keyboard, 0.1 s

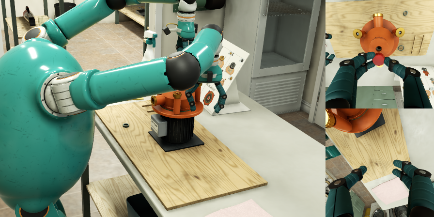R 158 588 1309, 0 100 -1, 100 0 6, 59, tips 0 -39 145, 12 38 147, -12 37 147. L 91 499 1489, 0 100 0, -34 0 94, 17, tips 0 17 144, 12 -18 146, -12 -17 146. Base. Camera 813, 2 42 91, 100 -4 0

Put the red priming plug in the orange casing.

L> a5 f3 s2 x15
